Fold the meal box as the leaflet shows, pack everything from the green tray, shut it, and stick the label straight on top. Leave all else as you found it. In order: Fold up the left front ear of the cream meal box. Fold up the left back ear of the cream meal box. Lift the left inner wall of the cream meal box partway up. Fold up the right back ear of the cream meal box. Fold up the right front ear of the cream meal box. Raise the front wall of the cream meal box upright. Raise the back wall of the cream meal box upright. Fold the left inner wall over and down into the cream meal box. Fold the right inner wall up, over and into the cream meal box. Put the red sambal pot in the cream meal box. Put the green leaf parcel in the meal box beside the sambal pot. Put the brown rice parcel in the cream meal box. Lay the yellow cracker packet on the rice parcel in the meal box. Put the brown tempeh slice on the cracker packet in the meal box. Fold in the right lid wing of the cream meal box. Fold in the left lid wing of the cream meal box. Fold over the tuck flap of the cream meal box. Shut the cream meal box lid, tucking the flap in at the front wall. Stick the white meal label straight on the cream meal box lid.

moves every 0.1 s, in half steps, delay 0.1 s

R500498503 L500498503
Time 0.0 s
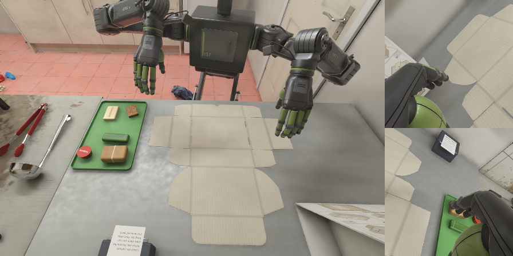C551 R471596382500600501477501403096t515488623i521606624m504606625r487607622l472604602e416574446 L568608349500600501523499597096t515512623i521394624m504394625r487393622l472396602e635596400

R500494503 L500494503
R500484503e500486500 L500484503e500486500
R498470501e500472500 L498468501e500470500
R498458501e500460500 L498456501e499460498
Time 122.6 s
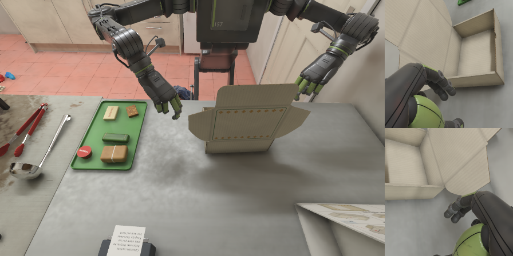C551 R474610359500600500574500433060t515509625i524584625m507584625r490541566l478539560e416570439 L593604376499600497582502557036t515479625i524428625m506428625r490460566l479461559e662578442

R380504468498552501500
R380502468498552501500
R380504468500552500500
R380506468500552500500
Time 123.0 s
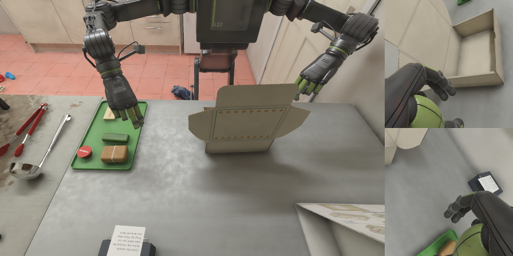C551 R448611351500600500542500409060t515509625i524584625m507584625r490541566l478539560e413568445 L593604376499600497582502557036t515479625i524428625m506428625r490460566l479461559e662578442

R383510469498546501500
R384522468498538501500
R391538470500526503500e511504479
R402556474500514503500e517514472 L501498502
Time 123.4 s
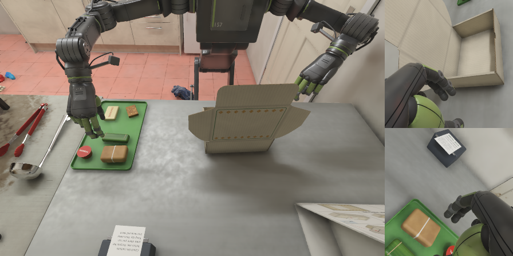C551 R425614345500600500514500401060t515509625i524584625m507584625r490541566l478539560e413569444 L593604376499600497582502557036t515479625i524428625m506428625r490460566l479461559e662578442

R423562478
R452566486
R475552494
R493526500
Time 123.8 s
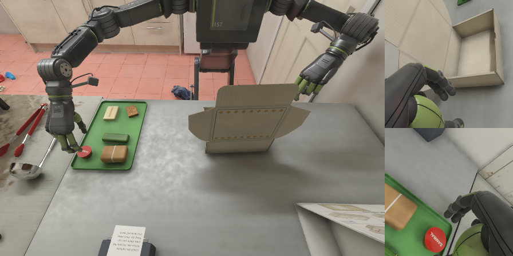C551 R407629340500600501508501400060t515509625i524584625m507584625r490541566l478539560e418574437 L593604376499600497582502557036t515479625i524428625m506428625r490460566l479461559e662578442

hold
hold
hold
hold
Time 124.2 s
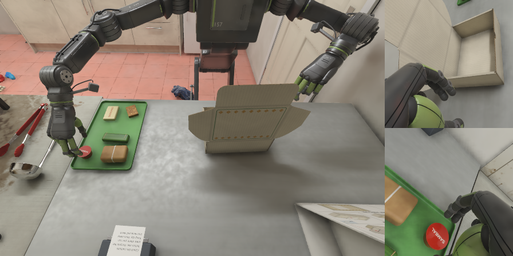C551 R407631340500600500508500400060t515509625i524584625m507584625r490541566l478539560e418575437 L593604376499600497582502557036t515479625i524428625m506428625r490460566l479461559e662578442

hold
R501496502
R502494503
hold
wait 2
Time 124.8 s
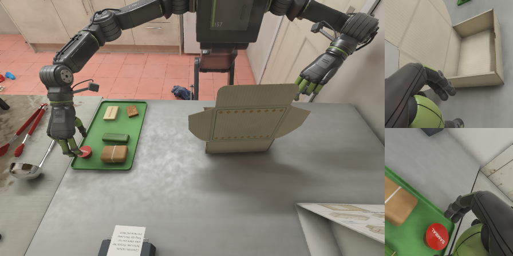C551 R407631340500600500508500400060t515509625i524584625m507584625r490541566l478539560e417575438 L593604376499600497582502557036t515479625i524428625m506428625r490460566l479461559e662578442

R500500500
R502504499
R500506497
R500506497
R500508497
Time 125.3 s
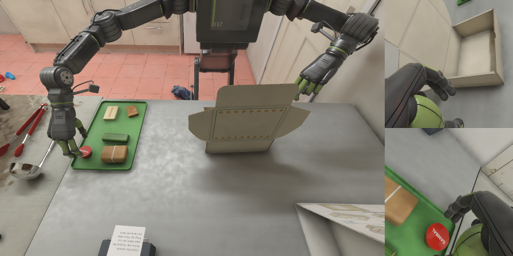C551 R407632339500600500508500400060t515509625i524584625m507584625r490541566l478539560e418575436 L593604376499600497582502557036t515479625i524428625m506428625r490460566l479461559e662578442

R500508497
R500508497
R502508499
R500508500
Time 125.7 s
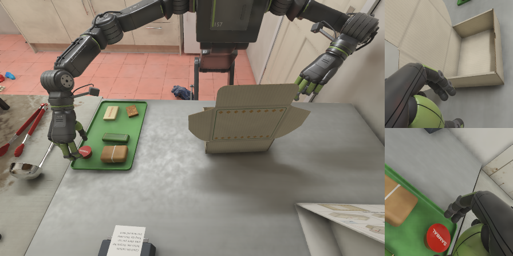C551 R406635338500600500508500400060t515509625i524584625m507584625r490541566l478539560e420577435 L593604376499600497582502557036t515479625i524428625m506428625r490460566l479461559e662578442

R500508500
R500508500
R501508502
R501506502
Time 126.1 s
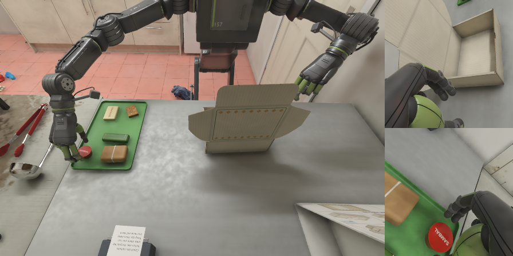C551 R406637338500600500508500400060t515509625i524584625m507584625r490541566l478539560e420577434 L593604376499600497582502557036t515479625i524428625m506428625r490460566l479461559e662578442

R501506502
R501508502
R501510502
R501508502
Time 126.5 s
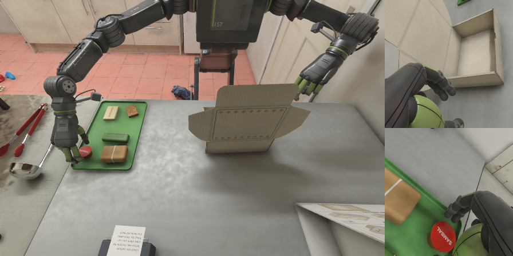C551 R406639338500600500508500400060t515509625i524584625m507584625r490541566l478539560e421578434 L593604376499600497582502557036t515479625i524428625m506428625r490460566l479461559e662578442

R502508503
hold
hold
hold
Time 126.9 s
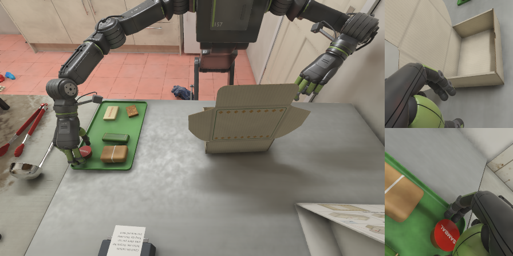C551 R406641338500600500508500400060t515509625i524584625m507584625r490541566l478539560e421579434 L593604376499600497582502557036t515479625i524428625m506428625r490460566l479461559e662578442

Rt500504500i500495500m500495500
hold
Rt500504500i500495500m500495500
Rt500504500i500495500m500495500
Rt500504500i500495500m500495500
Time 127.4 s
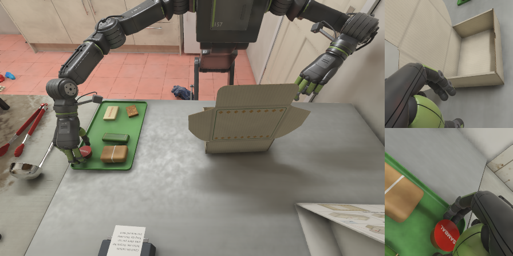C551 R406641338500600500508500400050t515513625i524579625m507579626r490541566l478539560e421579434 L593604376499600497582502557036t515479625i524428625m506428625r490460566l479461559e662578442

Rt500504500i500495500m500495500
Rt500504500i500495500m500495500
Rt500505500i500495500m500494500
Rt500501500i500499500m500499500
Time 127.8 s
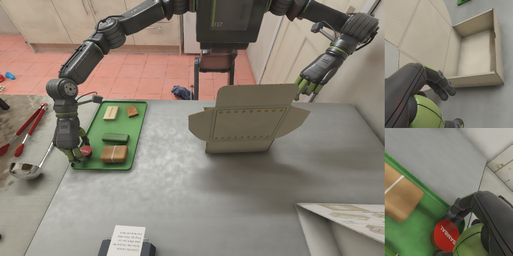C551 R406641338500600500508500400042t515516625i524573626m506573626r490541566l478539560e421579434 L593604376499600497582502557036t515479625i524428625m506428625r490460566l479461559e662578442

Rt500505499i500498499m500498499l501501499
Rt500510498i500497499m500497498r500500497l501500497
Rl501501497
Rt501510499i499495500m500495499r500500497
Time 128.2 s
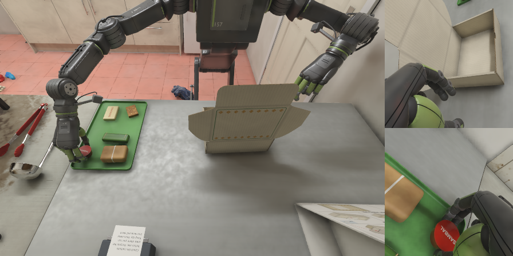C551 R406641338500600500508500400039t515518624i524572625m507572625r490541564l479539558e421579434 L593604376499600497582502557036t515479625i524428625m506428625r490460566l479461559e662578442

Rt501508499i499495499r500500497l501501497
hold
Rt501509499r500500497l500500498
Rr500501497l500500498
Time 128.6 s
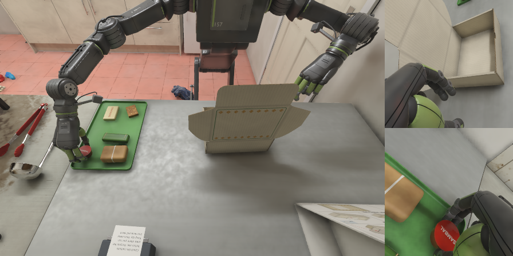C551 R406641338500600500508500400039t515518624i524572625m507572625r490541560l479540555e421579434 L593604376499600497582502557036t515479625i524428625m506428625r490460566l479461559e662578442

R501492502
R504464502r500501497l500501498
R512432506
R538418514502500499500
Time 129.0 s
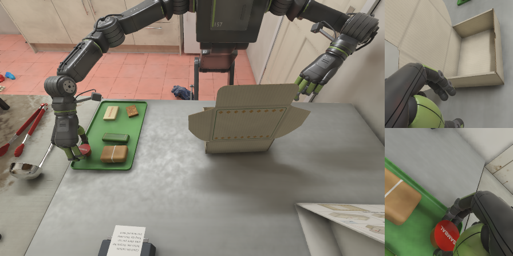C551 R407634338500600500508500400039t515518624i524572625m507572625r490542557l478541552e419577435 L593604376499600498582502557036t515479625i524428625m506428625r490460566l479461559e662578442

R570422522r500501499l500501499e473460533
R592430528
R606436533502500499500
R614448534504498499500
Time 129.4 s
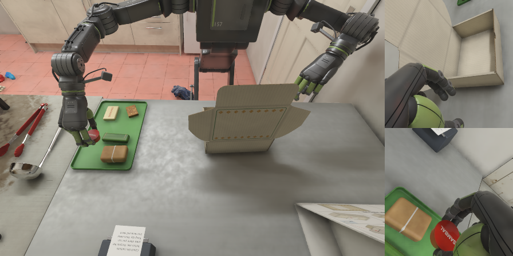C551 R425619343500600501508501400039t515518624i524572625m507572625r490542556l478542551e414569443 L593604376499600497582502557036t515479625i524428625m506428625r490460566l479461559e662578442

R620460534
R622478535504500499500
R624492536e508496484
R624500536503500498500e510494480
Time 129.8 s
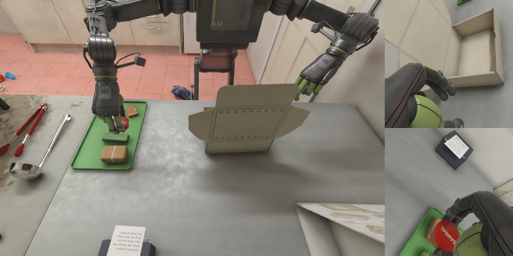C551 R447614350499600503508503400039t515518624i524572625m507572625r490542556l478542551e413568443 L593604376499600498582502557036t515479625i524428625m506428625r490460566l479461559e662578442

R622502538503500498500e517500469
R625502538504500499500
R624502536
R621500536503500500500
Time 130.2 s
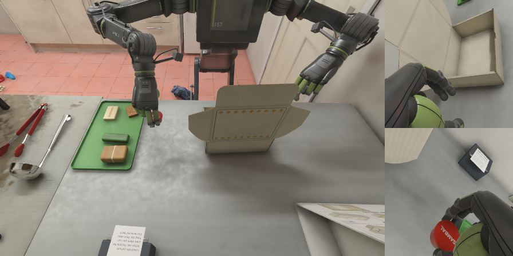C551 R477615359499600505508505400039t515518624i524572625m507572625r490542556l478542551e419569434 L593604376499600497582502557036t515479625i524428625m506428625r490460566l479461559e662578442

R622502538504498499500
R620502534e557504436
R617502531e566504435
R609502525502500499500e573504437
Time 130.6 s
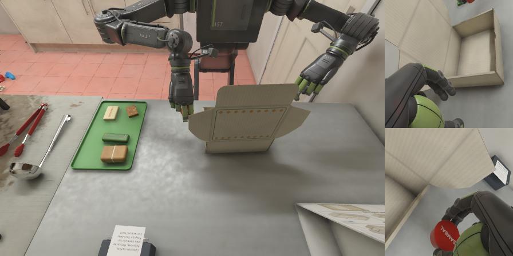C551 R503615366499600507509507401039t515518624i524572625m507572625r490542556l478542551e431570421 L593604376499600497582502557036t515479625i524428625m506428625r490460566l479461559e662578442

R604506521
R597504514500500500500
R594506511
R594506508
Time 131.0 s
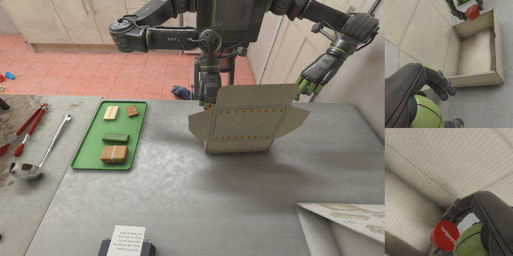C551 R525617369499600508509508401039t515518624i524572625m507572625r490542556l478542551e447572409 L593604376499600497582502557036t515479625i524428625m506428625r490460566l479461559e662578442

R593506509e585502463
R591506511e587502469
R592504508e589504475
R592504508e591504481
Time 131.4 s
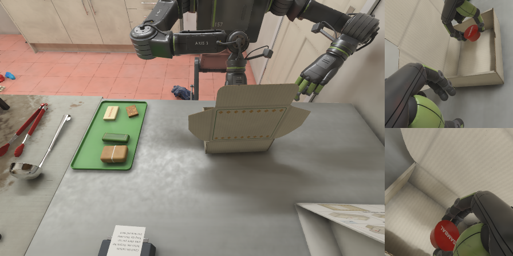C551 R543618371499600508509508401039t515518624i524572625m507572625r490542556l478542551e461573404 L593604376499600497582502557036t515479625i524428625m506428625r490460566l479461559e662578442

R586504510497500500500e587500486
R552502508
R515498503499500498500
hold
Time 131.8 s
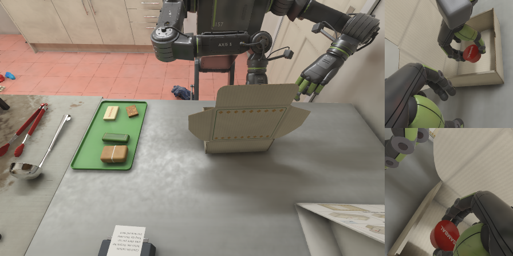C551 R558620372499600507508507401039t515518624i524572625m507572625r490542556l478542551e478573401 L593604376499600497582502557036t515479625i524428625m506428625r490460566l479461559e662578442

R496498501
R498502501
R500526503
R500552503
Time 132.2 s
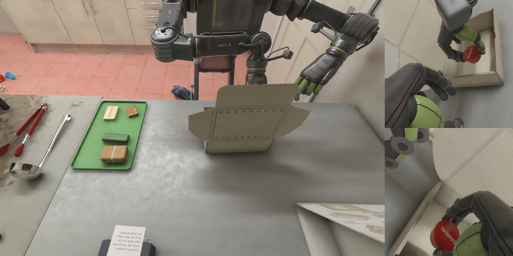C551 R558622372500600507508507401039t515518624i524572625m507572625r490542556l478542551e478575401 L593604376499600497582502557036t515479625i524428625m506428625r490460566l479461559e662578442

R497564502
R496562501
R496554501
R498546501
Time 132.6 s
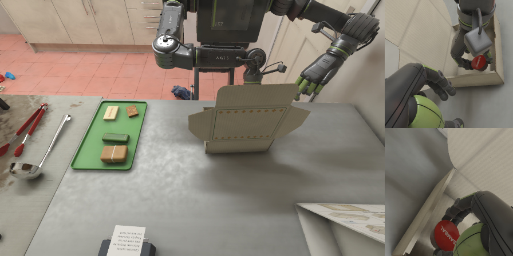C551 R557635372500600507508507401039t515518624i524572625m507572625r490542556l478542551e478582402 L593604376499600497582502557036t515479625i524428625m506428625r490460566l479461559e662578442

R500536503e507512502
R498524501e501506502
R497510502
hold
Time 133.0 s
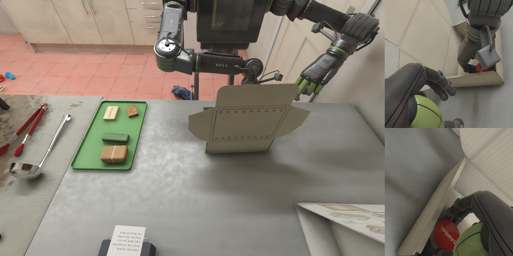C551 R558641372500600507508507401038t515518624i524572625m507571625r490542556l478542551e478584403 L593604376499600497582502557036t515479625i524428625m506428625r490460566l479461559e662578442

hold
hold
Rt501505500i500498500m500498500
Rt501500500i500500501m500499500
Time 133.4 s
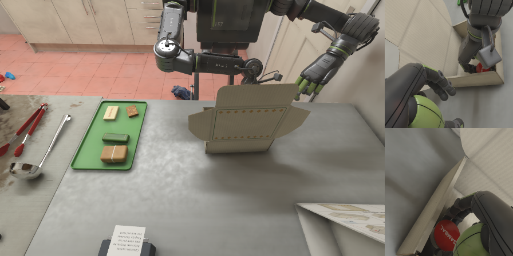C551 R557641372500600507508507401038t515518625i524572625m507571625r490542556l478542551e478585403 L593604376499600497582502557036t515479625i524428625m506428625r490460566l479461559e662578442

Rt500498500i500502500m500502500
R498498501t500496500i500504500m500504500
Rt499494500i500507500m500509500r500499502l500499501
Rt499496500i500506500r500497503l500500503
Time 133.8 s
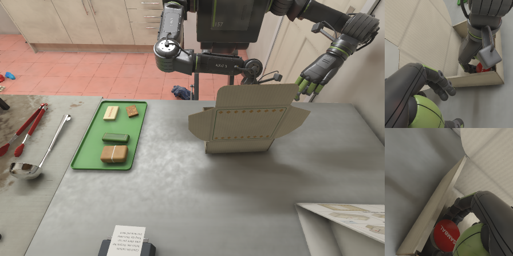C551 R557642372500600507508507401045t516515625i524575625m507574626r490542556l478542551e478585403 L593604376499600497582502557036t515479625i524428625m506428625r490460566l479461559e662578442

Rt500499500r500498506l500499504
Rr500499504
Rt500501500r500500503l501498504
Rr500500502
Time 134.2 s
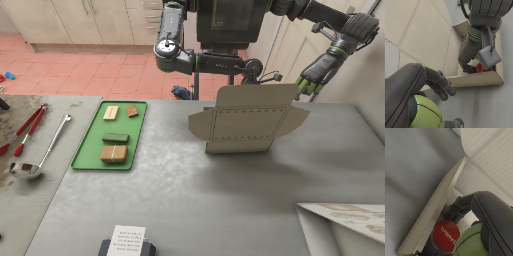C551 R557641372500600507508507401052t515513625i524580625m507581626r490540562l478540556e478585403 L593604376499600497582502557036t515479625i524428625m506428625r490460566l479461559e662578442

R498488501r500500502l501499503
R498472501r500500502
R498456501r500500502l500500502
R498444501r500500502l500500501
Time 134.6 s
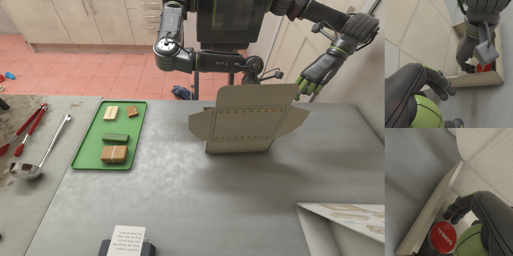C551 R558636372500600507508507401052t515513625i524580625m507581626r490540565l479539559e478582402 L593604376499600497582502557036t515479625i524428625m506428625r490460566l479461559e662578442

R498432501
R500426503
R473434501e476462495
R425454497497500500500e428468505
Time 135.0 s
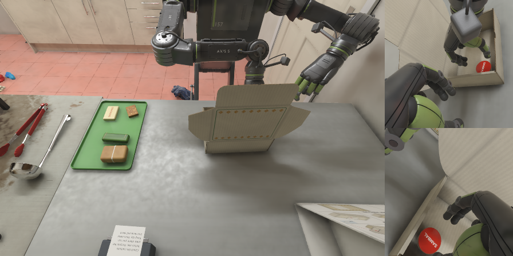C551 R557624372500600507509507401052t515513625i524580625m507581626r490540566l479539560e478577401 L593604376499600497582502557036t515479625i524428625m506428625r490460566l479461559e662578442

R387470494494500499500
R374474493494500499500
R378472492494500499500
R381474493496500501500
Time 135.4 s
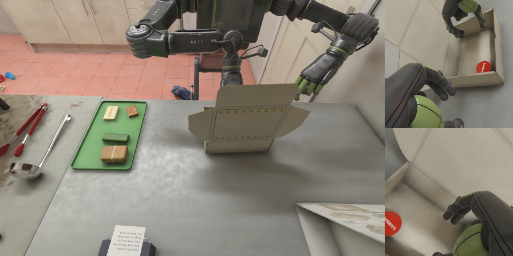C551 R534617370500600503508503400052t515513625i524580625m507581626r490540566l479539560e458573405 L593604376499600497582502557036t515479625i524428625m506428625r490460566l479461559e662578442

R383480492496502501500e399482555
R379484490497504500500
R377490488500506500500
R378496485500506500500
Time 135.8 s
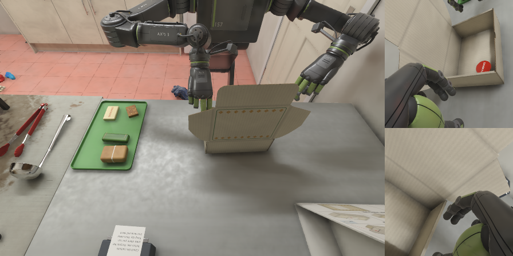C551 R505613367500600500506500400052t515513625i524580625m507581626r490540566l479539560e431569421 L593604376499600497582502557036t515479625i524428625m506428625r490460566l479461559e662578442

R378496482500506500500
R379496484500508500500
R378498485500508500500e451488568
R379498484500508500500e457488566
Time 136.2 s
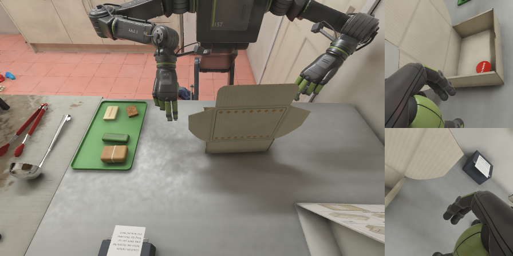C551 R478613363500600500501500400052t515513625i524580625m507581626r490540566l479539560e417568436 L593604376499600497582502557036t515479625i524428625m506428625r490460566l479461559e662578442

R379496484498508501500e467490558
R379498484498508501500e471490555
R379506484500506500500
R385520485500506500500
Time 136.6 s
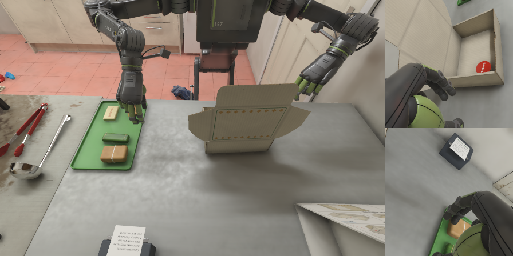C551 R452613359500600500496500400052t515513625i524580625m507581626r490540566l479539560e411566448 L593604376499600497582502557036t515479625i524428625m506428625r490460566l479461559e662578442

R391538485
R402556487
R426564492
R455564497
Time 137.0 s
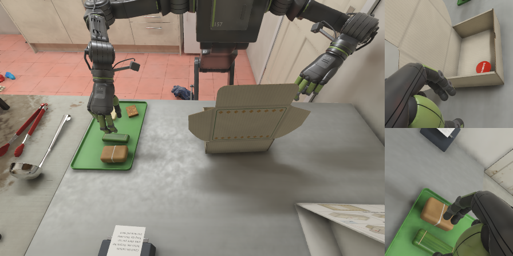C551 R433623356501600501494501400052t515513625i524580625m507581626r490540566l479539560e409568453 L593604376499600497582502557036t515479625i524428625m506428625r490460566l479461559e662578442

R479546499
R494520499
hold
hold
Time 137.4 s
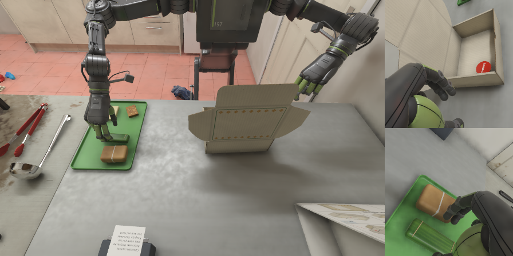C551 R428631355501600500494500400052t515513625i524580625m507581626r490540566l479539560e410570453 L593604376499600497582502557036t515479625i524428625m506428625r490460566l479461559e662578442

Rt500505500i500495500m500494500
R500502503500502500500
R500506503500504500500t500505500
R502508503t500505499i500498500m500498499r500500499
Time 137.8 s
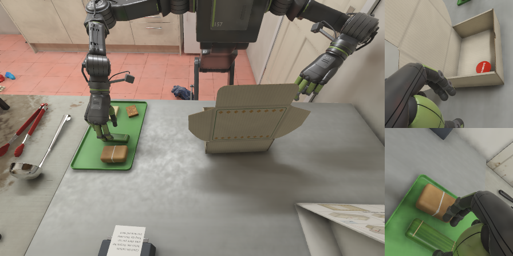C551 R428632355501600500492500400043t515517625i524575625m507575626r490540566l479539560e410570453 L593604376499600497582502557036t515479625i524428625m506428625r490460566l479461559e662578442

R502508503498502501500t500501500r500501500
R501510502498504501500
R500510503500504500500r500500501
R500508503500504500500m500501501
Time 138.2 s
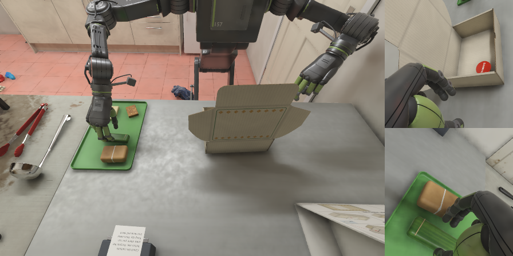C551 R428635355500600500490500400041t515519625i524574625m507574625r490540566l479539560e410571452 L593604376499600497582502557036t515479625i524428625m506428625r490460566l479461559e662578442

R500508503
R502508503
R501510502
R501510502
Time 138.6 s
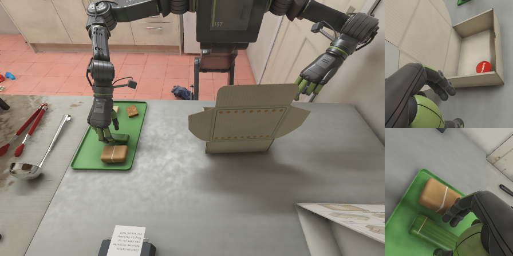C551 R428637355500600500489500401041t515518625i524574625m507575626r490540566l479539560e410572452 L593604376499600497582502557036t515479625i524428625m506428625r490460566l479461559e662578442

R501508502
R501508502
R500508503
R500510503
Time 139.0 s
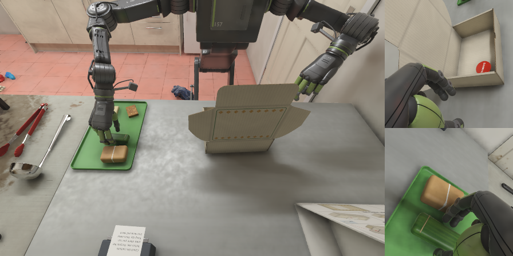C551 R428640356500600500489500401041t515518625i524574625m507575626r490540566l479539560e410572452 L593604376499600497582502557036t515479625i524428625m506428625r490460566l479461559e662578442

R501510502
R501506502
hold
R501498502
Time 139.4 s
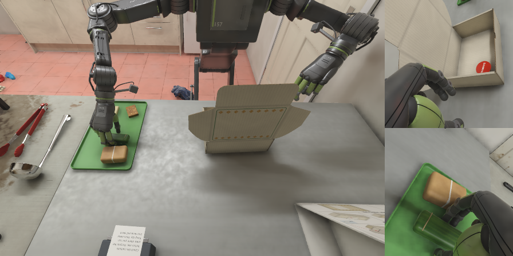C551 R428642356500600500489500401041t515518625i524574625m507575626r490540566l479539560e410573452 L593604376499600497582502557036t515479625i524428625m506428625r490460566l479461559e662578442

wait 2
Rt500506500i500495500m500494500
hold
Rt500506500i500495500m500494500
Rt500501500i500499500m500499500
